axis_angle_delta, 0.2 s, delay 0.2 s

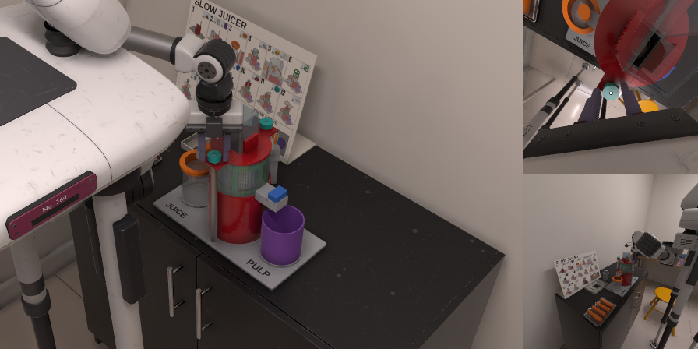R 485 -1 263, 0 -1 -100, 70 -72 0, 35. Base. Camera -380 -844 1267, 58 48 -66, 67 -74 5

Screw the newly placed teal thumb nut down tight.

position: 0.0 0.0 0.0; rotation: 0.00 0.00 1.00 30.3; gripper: 1.4
base: 0.0 0.0 0.0
